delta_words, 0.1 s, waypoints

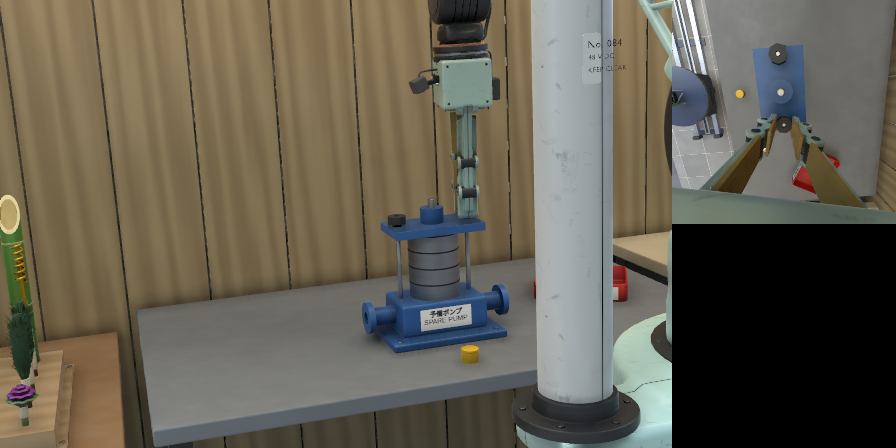R 201 310 1539, 0 100 0, -3 0 100, 28. Camera 536, -1 21 98, 100 6 0

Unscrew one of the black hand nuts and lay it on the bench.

R up 1 ccw 21 close 10
